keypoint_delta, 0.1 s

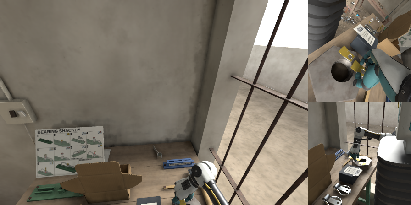R 137 729 314, 0 100 -1, -98 0 -22, 16, tips 17 25 107, 17 67 108, 6 45 64, -10 42 58, -22 41 52. Base. Camera 789, 0 47 88, 100 0 0

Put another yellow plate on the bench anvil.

R499502500486500497516500504t500502499i500495498m500500500r500500500l500500500 B500500500
